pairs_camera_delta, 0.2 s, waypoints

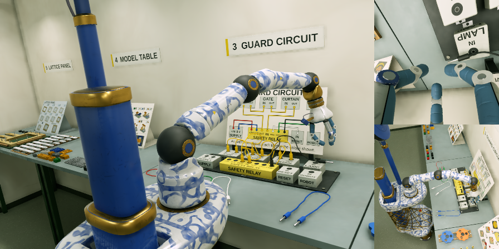R 565 66 1238, 35 93 9, 2 -11 99, 29, tips 0 -23 146, 19 11 146, -20 12 146. Base. Camera 1322, -12 -96 -24

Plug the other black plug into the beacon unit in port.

position x=-3 y=+2 z=+7 rotation rx=-6.5 ry=-6.5 rz=-1.7 grip=-1 thumb thumb_x=+0 thumb_y=+0 thumb_z=+0 index index_x=+0 index_y=+0 index_z=+0 middle middle_x=+1 middle_y=+0 middle_z=+0 | base forward=+0 left=+0 turn_left=+0.0
